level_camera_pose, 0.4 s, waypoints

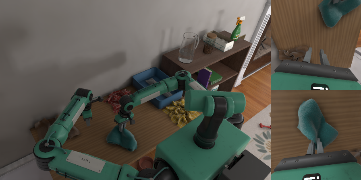R -41 1090 867, -13 99 -10, -77 -16 -62, 8. L -238 997 839, -1 100 0, 35 0 -94, 29. Base. Camera 1158, 3 66 75, 100 -4 0
R490772467487599490423484438008 L440749460499600500535500406029 B500500500

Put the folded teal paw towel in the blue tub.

R489776473484598488424480438007
